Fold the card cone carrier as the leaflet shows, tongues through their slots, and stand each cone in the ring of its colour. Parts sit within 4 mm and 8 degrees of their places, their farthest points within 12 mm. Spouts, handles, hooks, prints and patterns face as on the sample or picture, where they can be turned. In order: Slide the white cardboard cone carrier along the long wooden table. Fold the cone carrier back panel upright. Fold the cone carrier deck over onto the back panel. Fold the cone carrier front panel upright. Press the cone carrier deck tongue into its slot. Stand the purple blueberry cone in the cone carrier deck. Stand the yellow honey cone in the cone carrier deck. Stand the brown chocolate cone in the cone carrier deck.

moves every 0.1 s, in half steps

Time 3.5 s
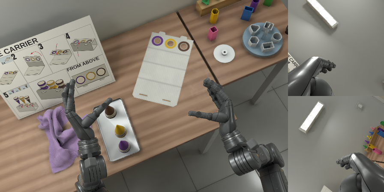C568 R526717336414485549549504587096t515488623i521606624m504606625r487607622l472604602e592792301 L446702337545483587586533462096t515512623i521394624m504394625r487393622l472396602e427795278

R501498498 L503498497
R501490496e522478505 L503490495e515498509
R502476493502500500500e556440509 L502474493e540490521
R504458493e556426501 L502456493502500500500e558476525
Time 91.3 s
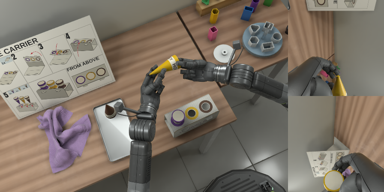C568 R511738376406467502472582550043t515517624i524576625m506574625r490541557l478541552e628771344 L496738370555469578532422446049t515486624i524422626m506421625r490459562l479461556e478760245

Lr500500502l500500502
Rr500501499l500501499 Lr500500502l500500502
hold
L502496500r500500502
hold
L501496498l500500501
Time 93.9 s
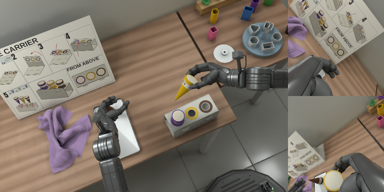C568 R524744361411538475494545589043t515517624i524576625m506574625r490543556l478542551e639748357 L457763351555538575581455463051t515486624i524421625m506420625r490460566l478461560e475752232

R509506471526488473500 L462528489486502536500
R509504469526488473500e486458503 L462530489486502536500
R509504469526488473500 L464530488486502536500
R507506471527488475500 L464528488488500536500
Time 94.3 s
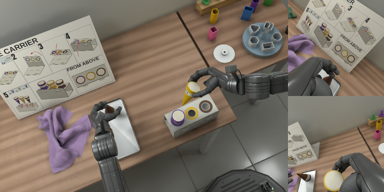C568 R526746355423559477494529596043t515517624i524576625m506574625r490543556l478542551e636740357 L448771349544558569590474465051t515486624i524421625m506420625r490460566l478461560e475752233

R507508469527486475500 L464528488488500536500
R507516471526486473500 L462530489486502536500
R508526473526488473500 L464532488486502536500
R505544480523490476500 L473522492491500529500
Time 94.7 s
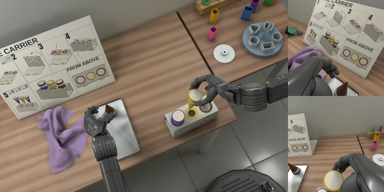C568 R527751349438576484488512599043t515517624i524576625m506574625r490543556l478542551e632734356 L439778346527573562594495465051t515486624i524421625m506420625r490460566l478461560e475752233

R501564489521490478500e482502494 L488512495496500516500
R501560496515492486500e489508497
R502530500507498494500 L504496499e498494500
R504506499
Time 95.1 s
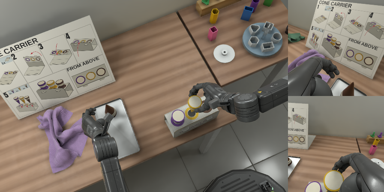C568 R527762348447584489484502599043t515517624i524576625m506574625r490543556l478542551e630735356 L437780346522576561594500465051t515486624i524421625m506420625r490460566l478461560e475752233

R503496497500500500500
hold
R502500500 L502502501
R504518499 L508518515
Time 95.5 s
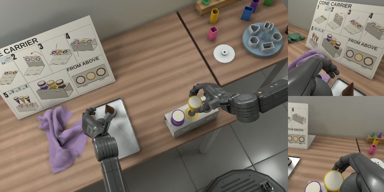C568 R527762348447584490484502599043t515517624i524576625m506574625r490543556l478542551e630735356 L437780346522576561594500465051t515486624i524421625m506420625r490460566l478461560e475752233

R503536497498500500500 L515538529
R503546497 L519544536
R504544499 L516538533
R503544497 L514534530
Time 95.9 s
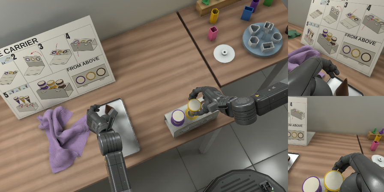C568 R528771348447584489484503599043t515517624i524576625m506574625r490543556l478542551e631741355 L440789353523576561594500465051t515486624i524421625m506420625r490460566l478461560e477757239

R503542497e499520496 L513530526
R501534498 L510518516
R502526500
R504520499
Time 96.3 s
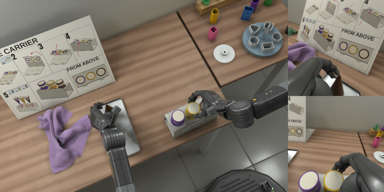C568 R527779348447584489484503599043t515517624i524576625m506574625r490543556l478542551e632745355 L441794356523576561594500465051t515486624i524421625m506420625r490460566l478461560e478759243

R504514499 L503496497
R504508499
hold
hold
Rt500509499i499496500m500495499 Lt500497500i500503500m500503500
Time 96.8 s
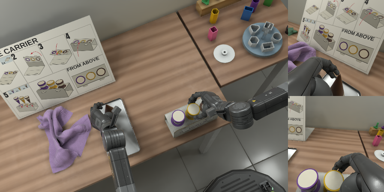C568 R528781348447584489484503599043t515517624i524576625m506574625r490543556l478542551e632746355 L441793356522576561594500465050t515486624i524421625m506420625r490460566l478461560e478759242

Rt500503500i500499500m500498500 Lt500491500i500508500m500509500
Rt500499500i500501500m500501500 Lt500488500i500512500m500512500
Rt500499500i500501500m500501500 Lt500488500i500512500m500512500
Rt500498500i500502500m500502500 Lt500489500i500511500m500512500
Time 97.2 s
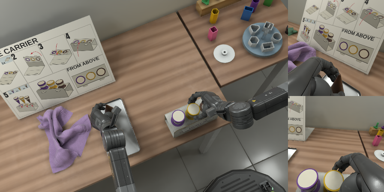C568 R528781348447584489484503599046t515515624i524577625m506576626r490543556l478542551e632746355 L441793356522576561594500465026t515474625i524434625m506433626r490460566l478461560e478759242

Rt500498500i500502500m500502500 Lt500490500i500504500m500505500
Rt500494500i500506500m500507500r500499501l500499501 Lt500501500i500505500m500500499
Rt500490500i500511500m500512500r500499502l500500503 Lt500497499i499500500m500503499
Rt500485500i500515500m500516499r500498506l500499504 Lt500493497i499503499m500507497r500499498l501500498
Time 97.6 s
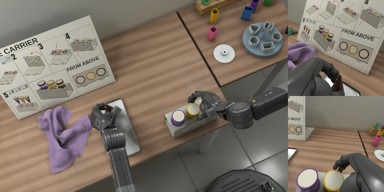C568 R528781348447584489484503599062t515508624i524586625m506585626r490542557l478542553e632746355 L441793356522576561594500465022t515473625i524438625m506435626r490460566l478461560e478759242

Rt500489500r500499504l501498506 Lt501487496i499503498m500508497r500500497
Ri499506500r500498504 Lt501487496i500504498m500508497l501500497
Rm500502500r500498503l500499502 Li500504499r500500497
R502492500r500499503l500500502 L502492500t500488497r500500497l501500497
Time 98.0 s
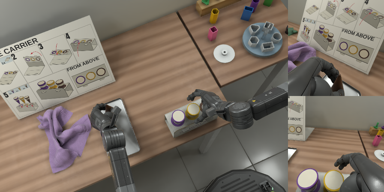C568 R528781348447584489484503599080t515499624i524594625m506594625r490539563l478539557e632746355 L441793356522576561594500465019t516471624i524438625m507435625r490460563l479461557e478759242

R502466500 L502466500r500500497
R502440501498502500500r500500502e493466504 L503436495501500496500r500500497l500500498
R504430509492504508500r500500502e506470507 L505412486505498486500r500500497l500500498
R504436517484506518500e518490508 L509408479509498477500
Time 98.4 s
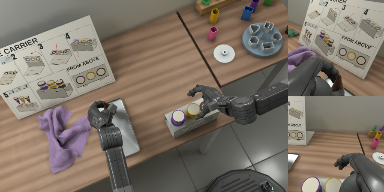C568 R527770349444582487486507599080t515499624i523594625m506594625r490539565l478540559e632741356 L442780355527573563594495466019t515471624i524439625m507435625r491460559l479460554e477756241

R504452526478508526500r500501501l501499501e529510507 L514408480513498470500r500499497l500499498
R503468530476510529500e530522505 L523418484514498466500
R502476533476510529500e532528503 L531434492516498463500
R503478530475510531500e529532501 L542450502516498463500r499499499l500499499
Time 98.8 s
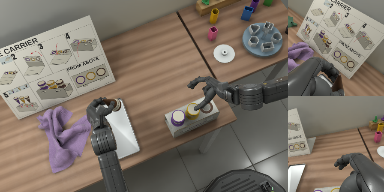C568 R527763355428566478490521597080t515499624i523594625m506594625r490540566l479539560e639745357 L447765353542558570591476466019t515471624i524439625m507435625r491459557l479459552e475751238

R503478528475510531500 L550464510514498466500
R503478528474510529500 L555468515514498466500
R503478530476512529500 L556470519514498466500m499508497r500498499l500499499
R501478529476512529500 L556470519516498463500e502504501
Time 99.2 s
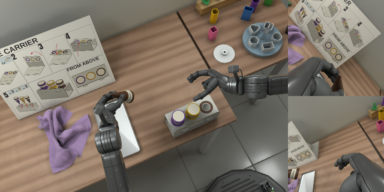C568 R526758361414545474491537593080t515499624i523594625m506594625r490540566l479539560e644752357 L458758356552538576583457464019t515471624i524439625m507435625r490458556l478458551e475753238

R501478529476510529500 L558472517516496463500e502506501
R501478529475510531500 L558472517514496466500e503510503
R503480528475510531500 L560472518514498466500
R503480528474510529500 L558468519516498463500
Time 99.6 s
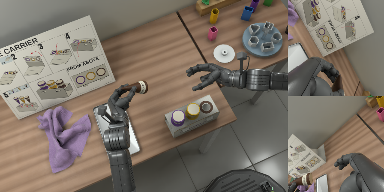C568 R526753367406521475489551585080t515499624i523594625m506594625r490540566l479539560e647758355 L470752360557515580571441461019t515471624i524439625m506435625r490457556l478458551e476755238

R500478527476510529500 L560472518516498463500
R500478525476510529500e501526489 L558472519514498466500
R500478525476510529500e499526488 L560472518514498466500
R500478527475512531500e495528487 L560470518516498465500
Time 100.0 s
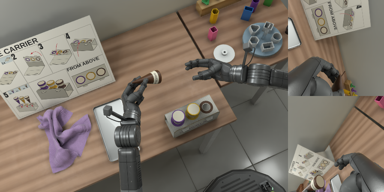C568 R525748373402497480483562576080t515499624i523594625m506594625r490540566l479539560e648764353 L482746365557492582555429455019t515471624i524439625m506435625r490457556l478458551e477758240

R498480525475512531500 L560472518516498465500
R498480525474510529500 L560470518514498464500
R498478525476510529500 L560472518514496464500
R498476523476510529500e473538474 L558472519515496468500
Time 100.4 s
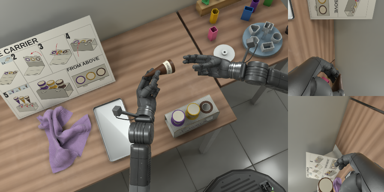C568 R524743379404474490474571566080t515499624i523594625m506594625r490540566l479539560e645770349 L493739369550470581537423448019t515471624i524439625m506435625r490457556l478458551e480763244

R488478517476510529500e454546464 L540482511509498479500
R474478511478510526500
R455484493486506518500
R447488478494504508500
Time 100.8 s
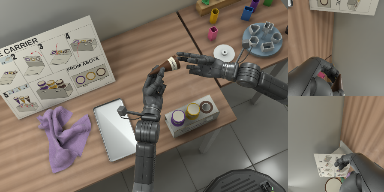C568 R517739380409459499466574558080t515499624i523594625m506594625r490540566l479539560e635777343 L496738370547464580532422446019t515471624i524439625m506435625r490457556l478458551e481766246

R464494480
hold
R504498499
hold
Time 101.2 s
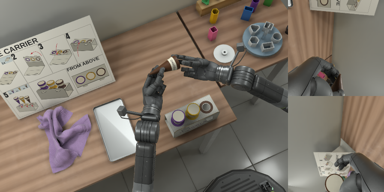C568 R514739379409459500467575558080t515499624i523594625m506594625r490540566l479539560e630777341 L496738370548465580532422447019t515471624i524439625m506435625r490457556l478458551e481766246

L504496499
R496496493500500502500t500506500i500495500m500494500
R485496483500502502500t500512500i500489500m500489500
R483496480t500512500i500488500m500488500
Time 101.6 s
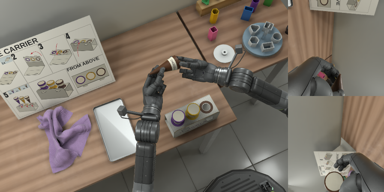C568 R511739377409458501467574558065t515507624i523587625m506587625r490540566l479539560e628778339 L496738370548465580532422447019t515471624i524439625m506435625r490457556l478458551e481766246

Rt500512500i500489500m500488500
Rt500511500i500488500m500488500
R504498499t500510500i500488500m500489500
Rt500508500i500499500m500495500
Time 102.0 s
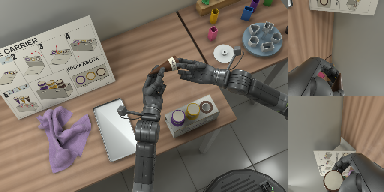C568 R511739376409459501467574558044t515516625i524576626m506575626r490540566l479539560e626778338 L496737370548464580532422446019t516471624i524438625m506436625r490457556l478458551e481766246

Rt500501500i500500499m500500499
Rt500506499i500498499m500499499r500500498l500501498
Rt500510498i499493499m500495498r500500497l501500497
hold
Rt501511498i499492499m500492498r500500497l501500497 Lt499492498i500503499m500506498
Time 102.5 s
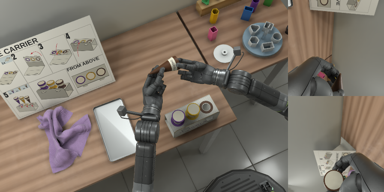C568 R511739376409459501467574558044t515517624i524577625m506576625r491540564l479539557e626778338 L496738370548464580532422446019t516471624i524438625m506435625r490457556l478458551e481766246

Rm500493499r500500497 Lt500497500i500501500m500502500
Rl500500497 Lt500501500i500499500m500499500
Rr500500497l500500498 L502498500t500501500i500498500
Lt500501500i500498500m500498500
Rt501512498r499500497l500501498 Lt500502500i500497500m500497500
